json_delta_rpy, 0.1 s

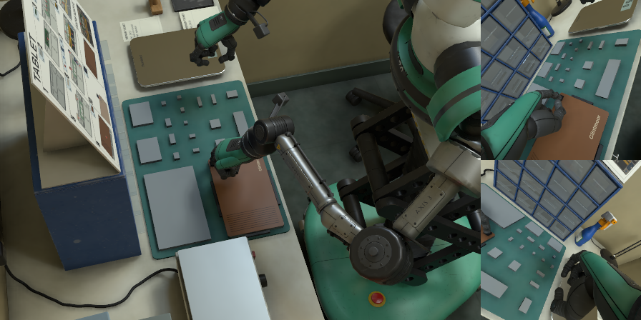R 471 -245 109, 0 0 -100, 100 10 0, 11, tips 17 29 106, 18 65 108, 6 43 74, -10 40 66, -22 39 60. L 452 15 35, -12 6 -99, -87 47 14, 0, tips 32 -78 95, 29 -110 121, 5 -41 64, -10 -38 59, -22 -37 55. Base. Camera 604 914 1370, -10 -57 -82, -99 15 1

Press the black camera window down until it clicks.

{"left": {"position": {"x": 0.0, "y": 0.1, "z": 3.0}, "index": {"index_x": -0.3, "index_y": 1.1, "index_z": 0.1}}}
